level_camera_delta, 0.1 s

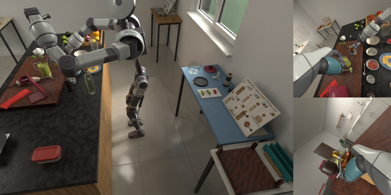R -952 988 1595, 36 -6 -93, -93 4 -36, 0, tips 23 51 149, 29 73 150, 6 58 150. L -827 658 1350, 11 99 -10, 72 -15 -68, 0, tips 44 -96 117, 40 -136 150, 7 -50 80. Base. Camera 2036, 0 69 73, 100 0 0

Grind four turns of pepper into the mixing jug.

R500501500499500499501t498495500i500505500m500507500 L500499500t500500500i500500500m500500500 B500500500
